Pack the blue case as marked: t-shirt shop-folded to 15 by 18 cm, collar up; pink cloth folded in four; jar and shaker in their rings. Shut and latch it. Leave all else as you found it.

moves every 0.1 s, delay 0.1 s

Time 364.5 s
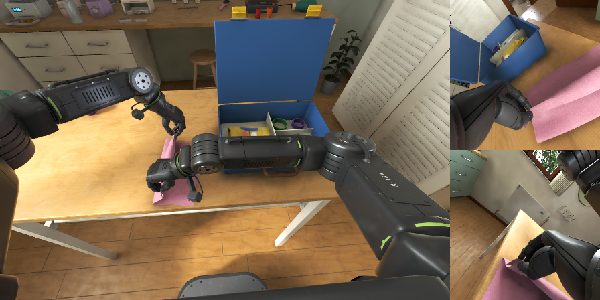C552 R458616308477597502403477506000t513536602i518548604m504548604r489545602l477546592e565581310 L457616360478597496404477482001t514465603i518452604m503451605r490455602l477453592e409553297

R522514499500501503500 L523513498500501504500
R519514498500501503500 L520514498500501504500
R516515498 L517514499
R513515498500500502500 L513514499500500502500
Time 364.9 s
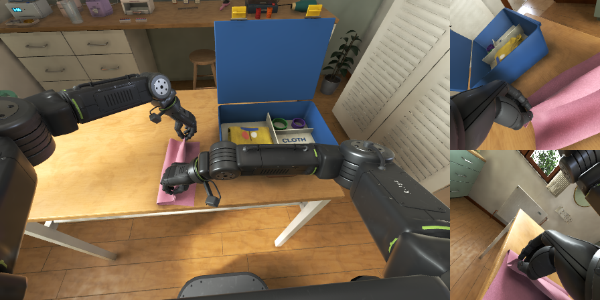C552 R466620308473596502404473507000t513536602i518548604m504548604r489545602l477546592e574584306 L465620360473596495405473483001t514465603i518452604m503451605r490455602l477453592e415554300

R510515499 L511514499500500502500
R507514499 L508513498
R505513499 L506513499
R503511499 L503511499
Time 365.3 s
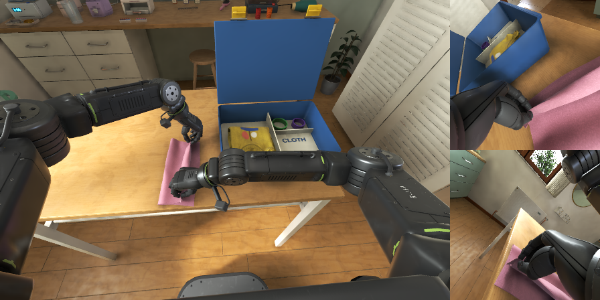C552 R469625308472596502404472507000t513536602i518548604m504548604r489545602l477546592e578586303 L469625360471595495406470483001t514465603i518452604m503451605r490455602l477453592e419557302

R502509499 L502510499
R501506499
hold
hold
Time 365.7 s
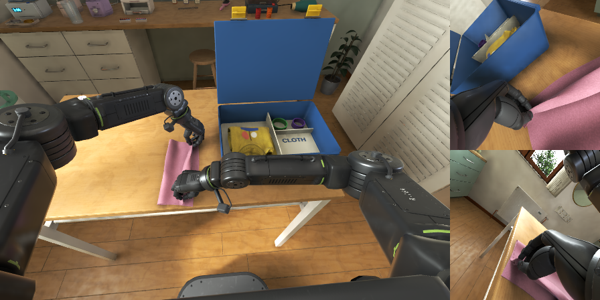C552 R470629308472596502404472507000t513536602i518548604m504548604r489545602l477546592e579588302 L469629360470595495406470483001t514465602i518452604m503451605r490455602l477453592e420559302

hold
R500500499500500501500
hold
hold
hold
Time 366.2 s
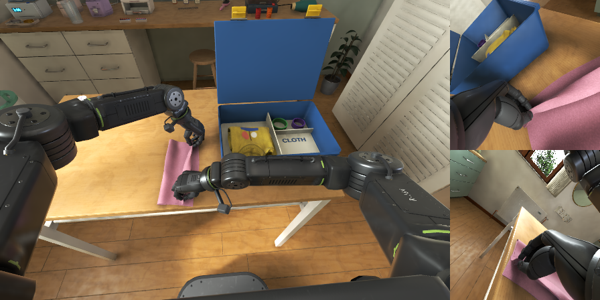C552 R470629308471596502405471507000t513536602i518548604m504548604r489545602l477546592e579588302 L469629360470595495406470483001t514465602i518452604m503451605r490455602l477453592e420559302

hold
hold
R499500499 L499500499
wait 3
R502499498500500499500 L502499499
R504500498500500498500t500499500i500499500m500501500r500502500l500502500 L504499499500500498500t499500500i500501500m501500500r500498500l500498500
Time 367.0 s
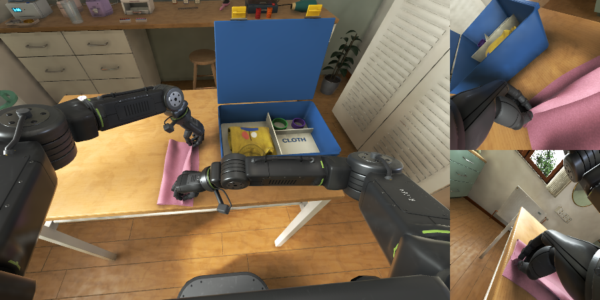C552 R470629308471596502405471507000t513536602i518548604m504548604r489545602l477546592e579588302 L469629360470595495406470483001t514465602i518452604m503451605r490455602l477453592e420559302

R506500499500500496500t500494502i500502501m500503501r500505500l500506500 L505499499500500496500t499505501i500498500m500498500r500494500l500495500e501501500
R506501499500500495500t499491502i500505501m500504501r500508500l500507500 L506499500501500493500t499509502i500496501m500496501r500493500l500494500
R507501499500500494500t499489502i500507501m500506501r500508500l500507500 L506499500502500492500t499511502i500493501m500494501r500492500l500493500
R508501499500500494500t500495501i500503500m500502500r500504500l500504500 L507500500502500491500t500506501i500496501m500497500r500495500
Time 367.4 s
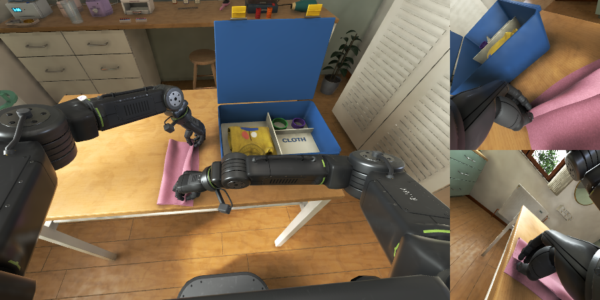C552 R471629308474597502404474507007t513531604i518550605m504551605r489549602l477551592e579587302 L471629360474596495405474483007t513469603i518450605m503449605r490451602l477449592e420559302

R509500499499500494500t500494500i500505500m500504500r500505500l500505500 L508500500502500491500t500505500i500496500m500496500r500495500l500494500
R510500499499500494500t500497500i500503500l500504500 L509499500501500491500t500503500
R510499500499500494500 L510499499501500492500i500498500
R510498500500500494500t500499500 L510499499501500493500
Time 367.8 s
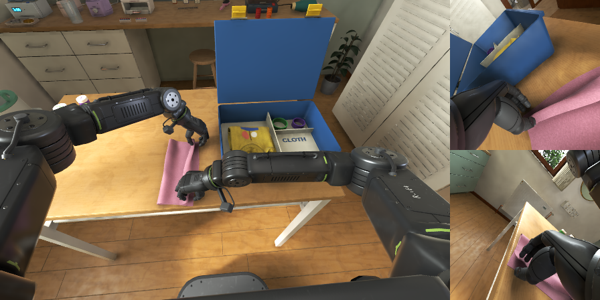C552 R475630308481598501402481507020t512523604i518556605m504556605r489556602l477558592e580585303 L474629360484599497403484483020t512477604i518445605m504444605r490444602l477442592e418561301

R510498500500500494500 L510499499501500494500
R510498499500500494500 L510498499501500494500
R510498499499500494500 L510498499501500494500
R511497500499500494500 L510497499501500494500
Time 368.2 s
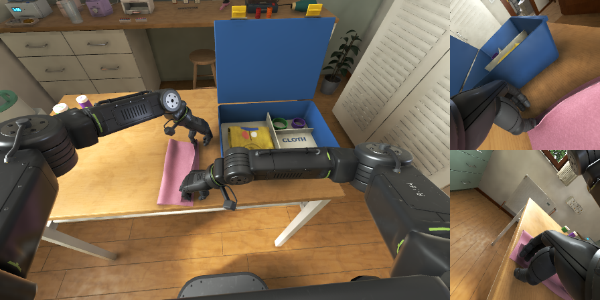C552 R478629308488599501401488507021t512522604i518556606m504556605r489557602l477559592e581583304 L477629361492600498402491483021t512478604i518444605m504443606r489443602l477441592e418564300

R510496500499500494500 L509495499501500494500
R509493499500500494500 L508493499501500494500
R506490499500500494500e498486507 L506490499
R504487499500500494500 L503488499501500498500
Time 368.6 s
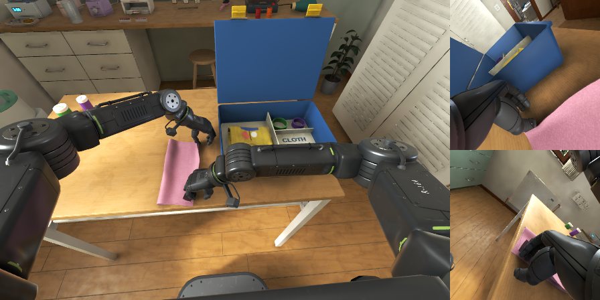C552 R482628308495600500400495507021t512522604i518556606m504556605r489557602l477559592e581580305 L480628361498600499402498483022t512478604i518444605m504443606r489443602l477441592e418565300

R502486499 L501486499
R500485499 L498485499
R497485499500500499500 L496485499
R496485499 L494485498e496489501
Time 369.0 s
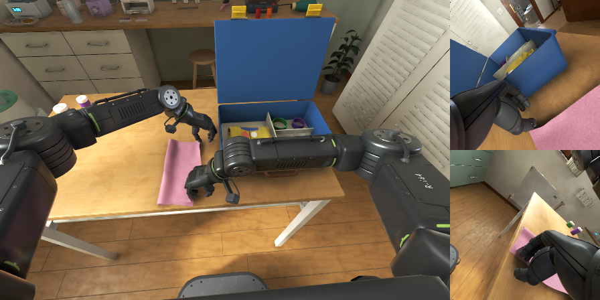C552 R483624308500600500400500507021t512522604i518556606m504556605r489557602l477559592e581576307 L481624361500600500402500483022t512478604i518444605m504443606r489443602l477441592e417563300

R496489499 Le497492500
R498494499
L500497499
hold
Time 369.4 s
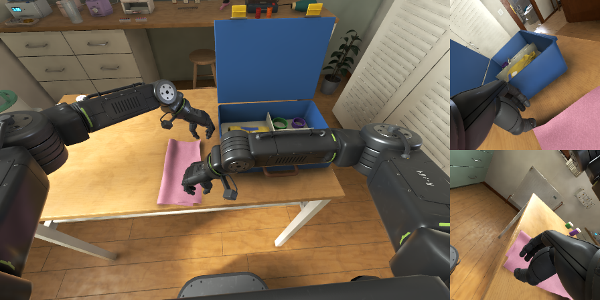C552 R482620308500600500400500507021t512522604i518556606m504556605r489557602l477559592e579574309 L480620361500600500401500483022t512478604i518444605m504443606r489443602l477441592e415560300

hold
L500499499
R500500499500501500500 L499499499
R499499499 L498498498
R498499500500503500500i500501500 L495497498
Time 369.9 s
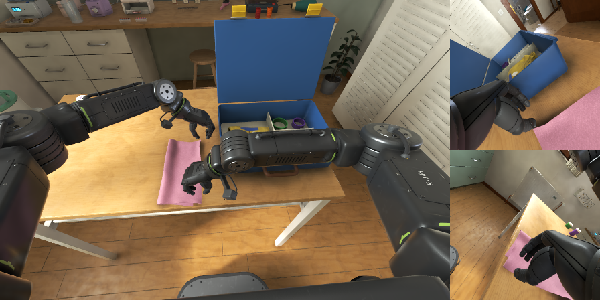C552 R482620308500600500400500507021t512522604i518556606m504556605r489557602l477559592e579574308 L480620361500600500401500483022t512478604i518444605m504443606r489443602l477441592e415560300

R497498500500505500500 L493496497500499500500
R496499500500508500500t500499500m500501500r500501500l500501500 L489495496500498500500
R494498501500511500500 L486494495500497500500
R493498501500513500500t500498500i500501500m500501500l500501500 L482492494500497500500
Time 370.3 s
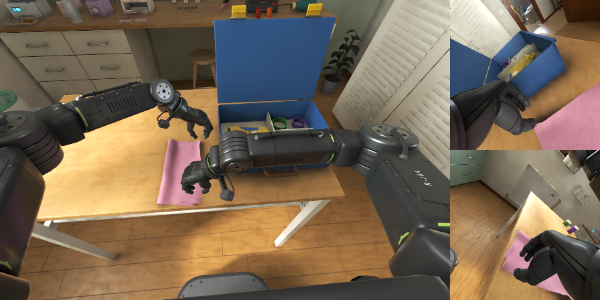C552 R481620309500600500401500512022t512522604i518557606m504557605r489557602l477559592e578574309 L478619360500600500402500482022t512478604i518444605m504443606r490443602l477441592e413560299

R492498501500515500500t500499500m500501500 L479491493500496500500
R491498501500516500500t500499500m500501500r500501500l500501500 L477491492500496500500
R491499501501517500500 L476491491500496500500
R491498501501517500500t500499500i500501500m500501500r500501500l500502500 L476491491500496500500
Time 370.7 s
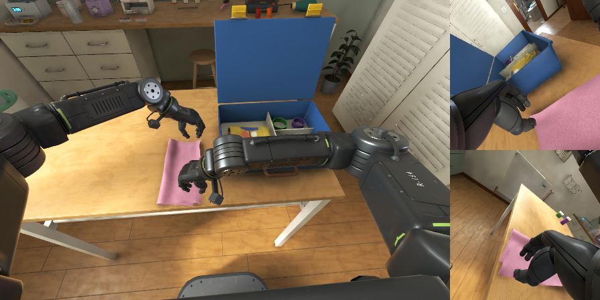C552 R478619309500600499404501529025t512521604i518558606m504558605r489558602l477560592e575576309 L471616358500600500403500478022t512478604i518444605m504443606r489443602l477441592e407558295

R492499502501517500500 L476491491500496500500
R492499502500517500500t500498500i500501500m500501500r500501500 L477492492499496500500e483493487
R492499501500517500500m500501500e484503503 L477493491499496500500e485493487
R492499501500517500500i500501500m500501500r500501500l500501500e483497505 L476494491499496500500
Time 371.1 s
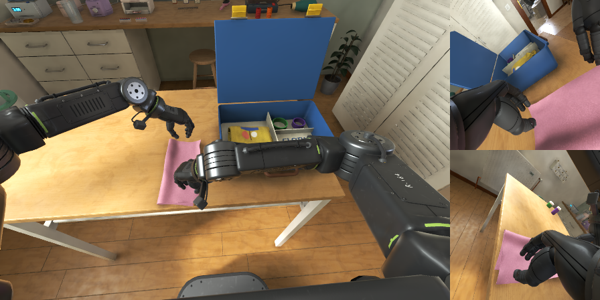C552 R475619310501600500412501547027t512520604i518559606m504559605r489559602l477562592e571579309 L463614356500600501404501473022t512478604i518444605m504443606r490443602l477441592e400557290

R492499501501517500500m500501500e483490508 L476495491500496500500
R492499501501517500500i500501500m500501500r500501500e482486509 L476495491500495500500
R493500500501517500500e481485509 L477496490500494500500
R493500500501518500500e480485508 L477496490500493500500
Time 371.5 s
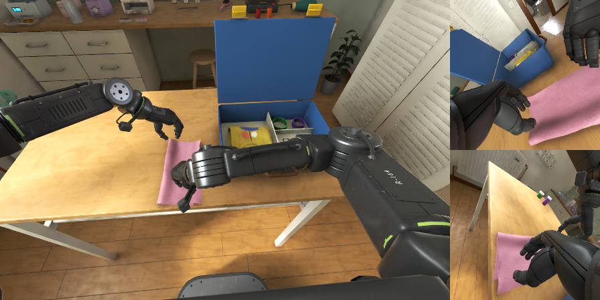C552 R472619311501600500423501564029t512519604i518560606m504560606r489560603l477562592e565577311 L455612353501600500405501468022t512478604i518444605m504443606r490443602l477441592e394555285

R493500500501518501500e479485507 L477497490500492500500
R493500500501517501500t501499500i500501500m500501500r500501500l499501500e478483507 L476496490500491500500
R493501500501517500500e475477508 L476497490499491500500
R492502500501517500500e471467509 L476497490500491500500
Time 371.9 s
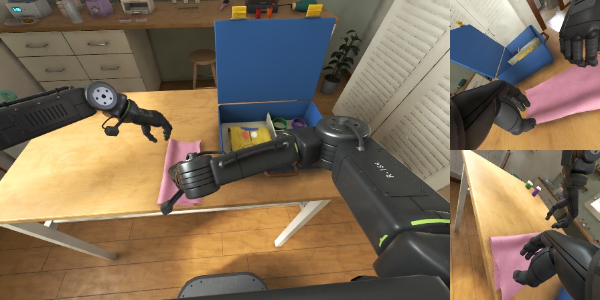C552 R470620311500600500438500578029t512519604i518560606m504561606r489561603l477563592e558573314 L447611350501600501408501460022t512478604i518444605m504443606r490443602l477441592e388554279

R492503500501517500500t500499500e468461508 L477497489500491500500
R493504500501517500500e465459505 L477497489500491501500
R494504500501517500500e466463502 L477497489499491501500
R495505500501517500500e466466499 L477497489499491500500
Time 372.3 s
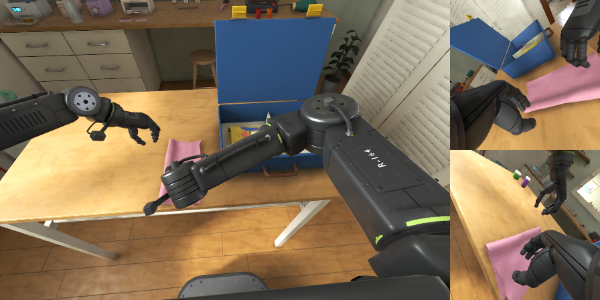C552 R467621312500600501454499589031t513518604i518561606m503561606r489562603l477563592e548561316 L438610346501600501413501450022t512478604i518444605m504443606r489443602l477441592e384552272

R495506500501517500500e465470497 L477497489500491500500
R496507500501517501500t500499500i500501500m500501500l500501500e466474494 L477498488500492500500e492499487
R496508500501517501500e467478492 L477498488500492500500e491500481
R498508500501516500500e471484492 L478498488500492500500
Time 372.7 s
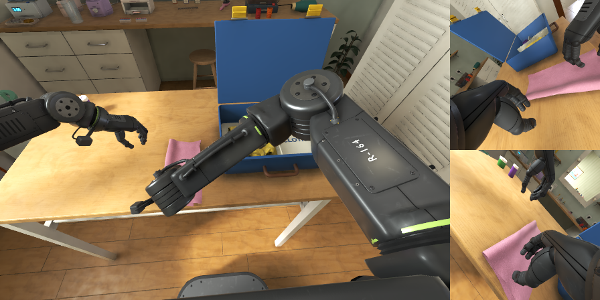C552 R465623312500600502473498596032t513517604i518561606m503562606r489562603l477563592e536550315 L430610343501600500419501441022t512478604i518444605m504443606r490443602l477441592e380552265

R499509500501514500500e475488492 L480498489500492500500
R500510499501510500500 L482499490500493500500
R501514499 L486499492500494500500
R501513500 L490499494500496500500
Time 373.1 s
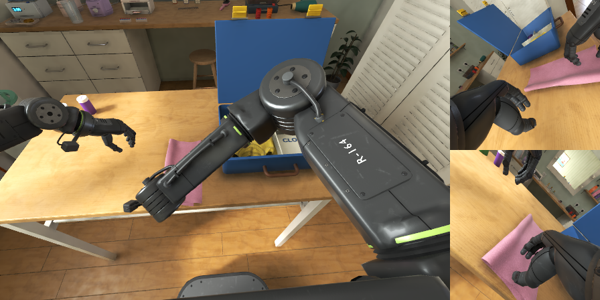C552 R464626312500600503489497599033t513517604i518562606m503562606r489562603l477564592e528546313 L423609339501600500425501434022t512478604i518444605m504443606r490443602l477441592e377551258

R501512499500501500500 L493499496500497501500
R501508499 L496499497
hold
hold
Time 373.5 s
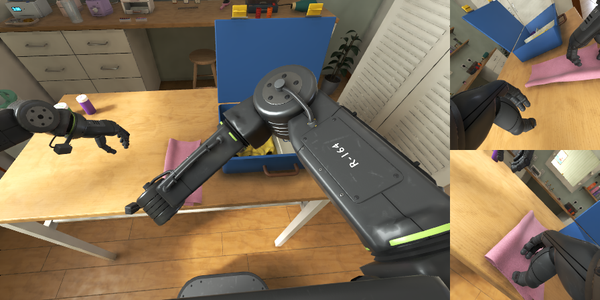C552 R464630312500600503492497600033t513517604i518562606m503562606r489562603l477564592e526548312 L420609338500600500428500431022t512478604i518444605m504443606r490443602l477441592e376551255

hold
L501499499
hold
hold
hold
Rt500500501 L502499499
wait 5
R501502499t500502500i500499500m500499500r501498500l500498500
Ri500498500m500498500r501499500
Rt500504500i500496500m500497500r500497500l500497500
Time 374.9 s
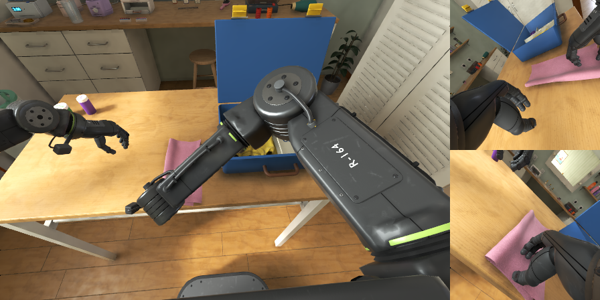C552 R464630312500600503492497600032t513517605i518562606m503562606r489561603l477564592e527549313 L420609338500600500428500431022t512478604i518444605m504443606r490443602l477441592e376551255

Rt500505499m500499499r500495500l500494500
Rt501510498i499495499m500497499r500494500l500494500
Rt501512497i499495498m500497499l500495500
Rt501509498i500496499
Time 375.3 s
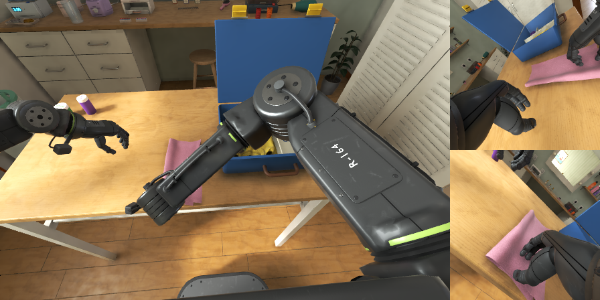C552 R464631312500600503492497600025t512521604i518558605m504559605r490556603l477558592e526549313 L420609338500600500428500431022t512478604i518444605m504443606r490443602l477441592e376551255

Rr500498500l500498500
Rm500499500
Rt500503500i500498500
Rm500498500r500499500l500499500
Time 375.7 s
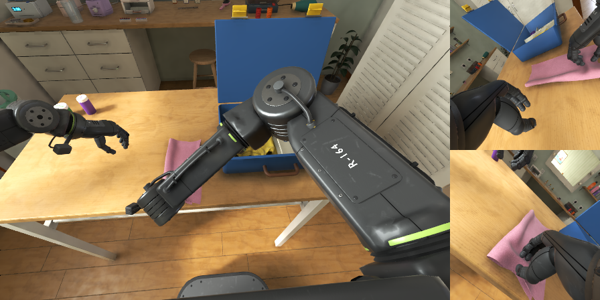C552 R464631312500600503492497600014t513529603i518554605m504557604r490553603l477555592e526549312 L420609338500600500428500431022t512478604i518444605m504443606r490443602l477441592e376551255

Rt500503500i500498500r500498500
Ri500497499m500498500l500498500
Rt500503499m500498500r500498500l500498500
Rt500503499i500497499l500498500
Ri500498500
Rm500499500
Ri500498500m500499500r500499500
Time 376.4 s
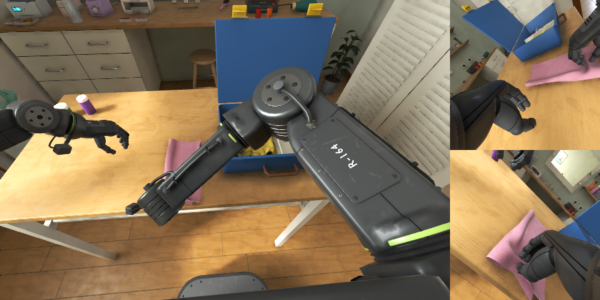C552 R464631312500600503492497600008t513532602i518552604m504554604r490550603l477552592e526549312 L420609338500600500428500431022t512478604i518444605m504443606r489443602l477441592e376551255

Rt500501500l500499500
Rm500499500
Rt500502500m500499500r500499500
Ri500498500l500499500
Rm500499500
Ri500497500m500498500r500499500l500499500
Rt500503499l500499500
Rr500498500l500499500
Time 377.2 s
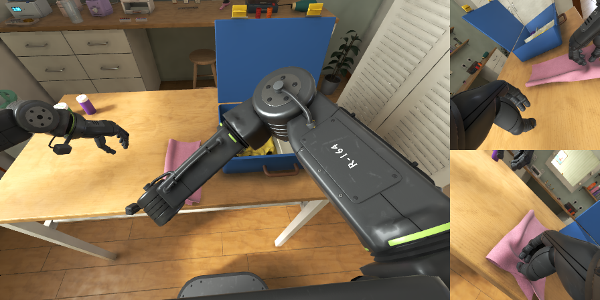C552 R464631312500600503492497600005t513533603i518550605m504552605r490548603l477550592e526549312 L420609338500600500428500431022t512478604i518444605m504443606r489443602l477441592e376551255

Ri500497499l500499500
Rm500499500l500499500
hold
R501498499499500500500
R501496500e505501502
R501493501497500500500e506502502
R501490501497500500500t500502500m500499500e509501503
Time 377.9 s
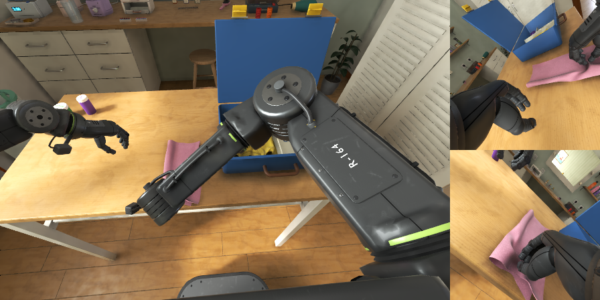C552 R464630312500600503492498600002t513535602i518549604m504551605r490547603l477549592e527549313 L420609338500600500428500431022t512478604i518444605m504443606r489443602l477441592e376551255

R501489502496500500500e510501503
R501489502496500500500r500499500l500499500
R500489503496500500500t500502500i500498500m500499500
R500489503497500500500l500499500
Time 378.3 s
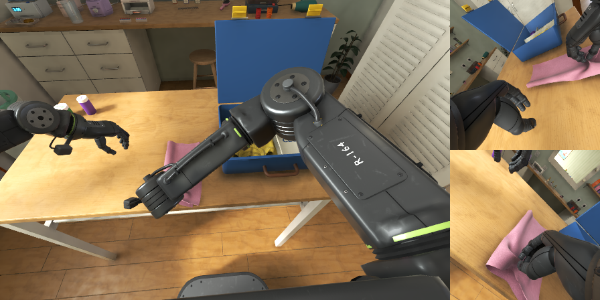C552 R464628313500600498492502600001t513536602i518548604m504550605r490547603l477548592e530549314 L420609338500600500428500431022t512478604i518444605m504443606r490443602l477441592e376551255

R500489503497500500500t500502499i500497499r500499500l500499500
R501490503t500503499m500499500r500498500l500498500e507498502
R501491503498500500500i499497499e507499502
R501493502e504501501
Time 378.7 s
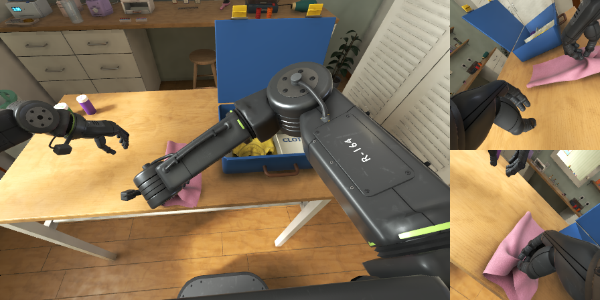C552 R464624314501600495492505600000t513536603i518548604m504549605r490545603l477547592e532548314 L420609338500600500428500431022t512478604i518444605m504443606r490443602l477441592e376551255

R501496501499500500500
Rm500499500
hold
Ri500496499
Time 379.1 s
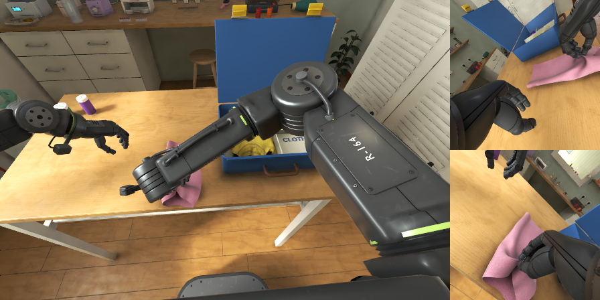C552 R464622315501600493492507599000t513536603i517548605m504548605r490544603l477546592e533548314 L420609338500600500428500431022t512478604i518444605m504443606r490443602l477441592e376551255

hold
Rt501504499
hold
Rl500499500
Rm500499500r500499500
R502499499i500496499
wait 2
R501500499
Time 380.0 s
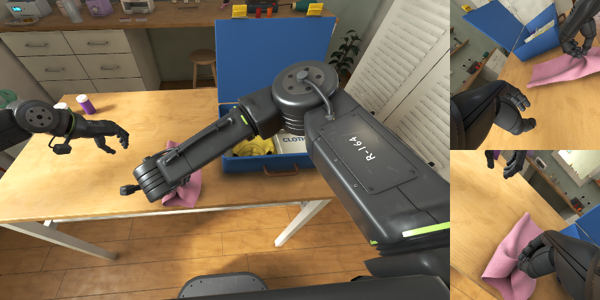C552 R464622315501600493492507599000t513536603i518548605m504547605r490543603l477545592e533547315 L420609338500600500428500431022t512478604i518444605m504443606r490443602l477441592e376551255

Ri500496499
hold
hold
R501499499t500505498i500495498l500499500
Rr500499500
hold
Ri499496499
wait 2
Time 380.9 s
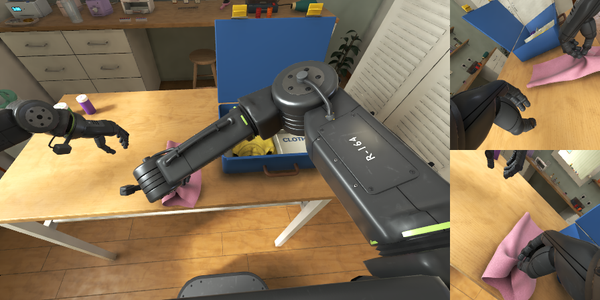C552 R464622315501600493492507599000t513536603i518547605m504547605r490542603l477544592e533548315 L420609338500600500428500431022t512478604i518444605m504443606r490443602l477441592e376551255

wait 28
R500501499
R499502498500499500500
R497505498
R496507497500498500500e496510500
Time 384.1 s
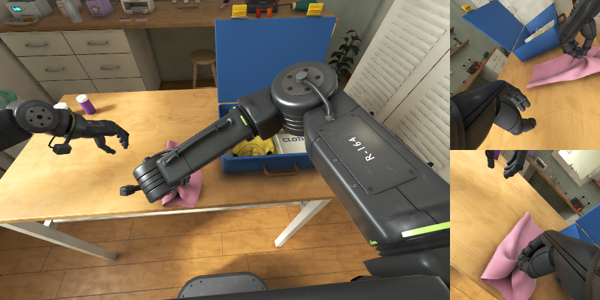C552 R464623315501600493492507599000t512536603i518547605m504547605r490542603l477544592e533548314 L420609338500600500428500431022t512478604i518444605m504443606r490443602l477441592e376551255

R495508497500498500500e497513499
R495508498500498500500e497515499
R495509498501497500500
R495509498502497501500
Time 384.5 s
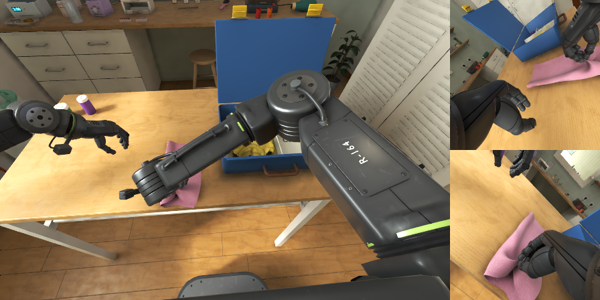C552 R462626314501600493489507599000t512536603i518547605m504547605r490542603l477544592e532552314 L420609338500600500428500431022t512478604i518444605m504443606r490443602l477441592e376551255

R495509498502497501500m500499500
R496509498502498501500e496511498
R497508498502498500500e496511498
R498506498
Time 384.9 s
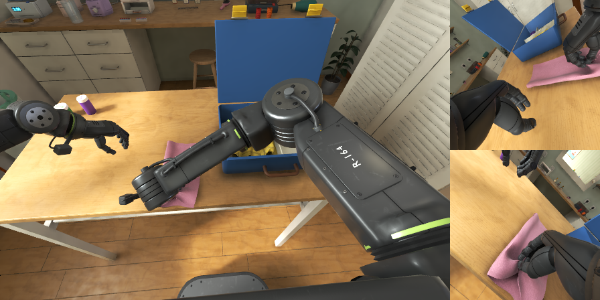C552 R460629314501600495486505599000t512536603i518547605m504546605r490542603l477544592e531555314 L420609338500600500428500431022t512478604i518444605m504443606r489443602l477441592e376551255

R499504497t501502500i500497499m500501500r500502500l499502500
R500502495t501496501i500500499m500502500r500506500l499505500
R501501495t501490501i500505500m500506500r500509500l500508500
R501501495t501492501i500502500m500503500r500506500l499506500e497499499
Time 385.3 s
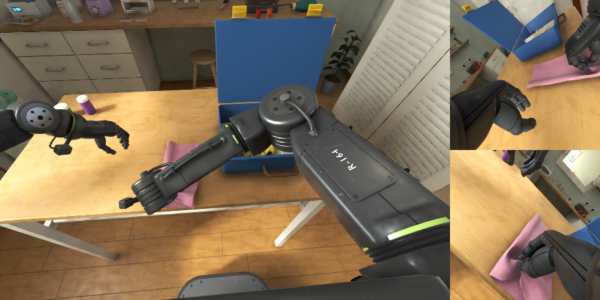C552 R459631313501600496485504599000t512536603i518548605m504547605r490544602l477546592e530557313 L420609338500600500428500431022t512478604i518444605m504443606r490443602l477441592e376551255

R501500495t500489501i500507500m500506500r500508500l500508500e496496499
R501500495t500496500i500504500m500503500r500504500l500505500
R501500495t500494500i500508500m500506500r500507500l500507500
R501500495t500498500m500503500r500503500l500503500
